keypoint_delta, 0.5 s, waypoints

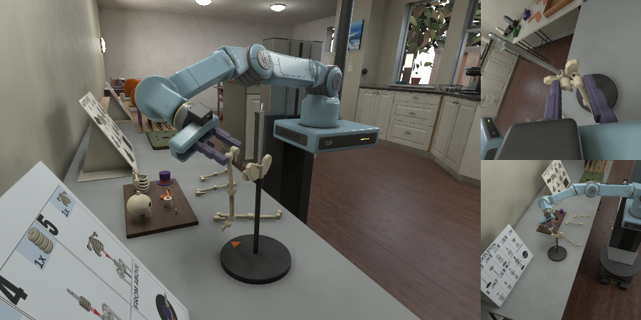R -10 130 480, 81 37 -45, -58 46 -67, 31. Camera 363, 1 31 95, 100 -2 0

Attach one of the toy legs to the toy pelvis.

R512516484487491476525455512
